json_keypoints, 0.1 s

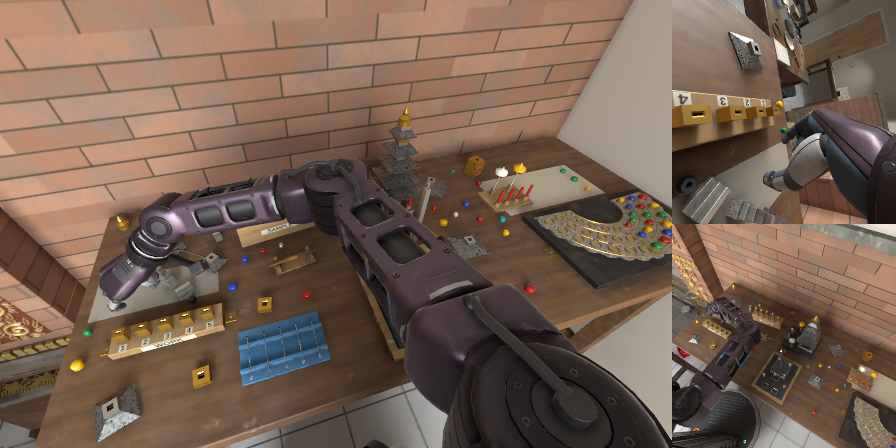R 573 57 856, 42 9 -90, -20 98 0, 29, tips 13 11 105, 13 67 105, 5 37 62, -8 34 56, -18 33 50. Base. Head -37 45. Camera 116 -50 1337, 56 -43 -71, -61 -79 0
{"arm": {"points": [523.4, 46.1, 964.7, 578.4, 32.8, 856.1, 568.5, 80.3, 856.2], "thumb": [12.6, 10.9, 104.6], "index": [12.6, 67.3, 105.0], "middle": [5.1, 36.8, 62.4], "ring": [-8.3, 33.9, 55.8], "little": [-17.5, 33.0, 49.9]}, "base": [0.0, 0.0, 0.000], "head": [-0.653, 0.783]}

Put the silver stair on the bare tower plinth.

{"arm": {"points": [515.5, 19.0, 968.3, 570.4, 5.3, 859.6, 560.8, 53.2, 859.7], "thumb": [12.7, 10.6, 104.6], "index": [13.2, 67.9, 105.3], "middle": [5.8, 36.8, 62.6], "ring": [-8.6, 34.0, 56.2], "little": [-17.3, 33.0, 50.0]}, "base": [-0.1, 0.0, 0.000]}
